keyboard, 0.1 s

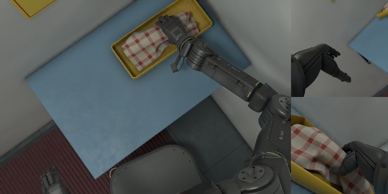R 55 1262 381, -22 93 30, -55 -37 75, 49, tips 17 8 104, 17 71 105, 3 69 105, -10 66 102, -24 65 92. L -273 1206 -107, -26 89 38, 43 46 -78, 74, tips 13 5 105, 17 -80 107, 3 -83 105, -11 -83 102, -23 -82 89. Base. Camera 1296, -1 99 12, 100 1 0

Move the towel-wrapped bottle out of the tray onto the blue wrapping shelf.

R> d1 r17 s3 k1 l1 x15
